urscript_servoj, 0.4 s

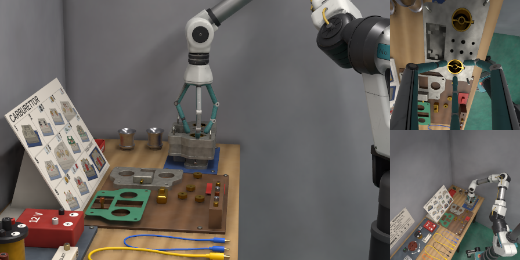R joints 37 128 -75 107 -66 53 32, 192 -622 104, 0 0 -100, -55 83 0, 49, tips 0 -29 199, 27 16 199, -27 16 199. Torso joints 391. Base. Camera 1109 966 644, -48 -83 -28, -87 49 2
servoj([0.6412, 2.2292, -1.3069, 1.8646, -1.1470, 0.9332, 0.5605])
rq_move(184)
set_thumb([0.000, -0.029, 0.199])
set_index([0.027, 0.016, 0.199])
set_middle([-0.027, 0.016, 0.199])
set_torso([0.391])
set_base([0.000, 0.000, 0.0000])

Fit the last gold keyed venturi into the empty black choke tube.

servoj([0.6236, 2.2722, -1.2225, 1.9251, -1.1332, 0.9787, 0.6063])
rq_move(216)
set_thumb([0.000, -0.021, 0.199])
set_index([0.019, 0.011, 0.199])
set_middle([-0.019, 0.011, 0.199])
